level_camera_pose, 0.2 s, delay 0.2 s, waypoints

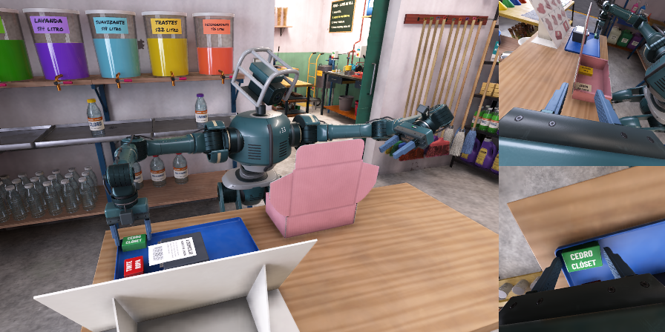R -347 548 713, 1 100 -1, 96 -1 29, 78. L 454 333 880, -82 49 -29, -33 1 94, 50. Base. Camera 1429, 0 40 92, 100 0 0
R413637428501600499596499529078 L614583470418549471467501594050 B500500500

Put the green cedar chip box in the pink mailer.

R413637428501600499596499529074
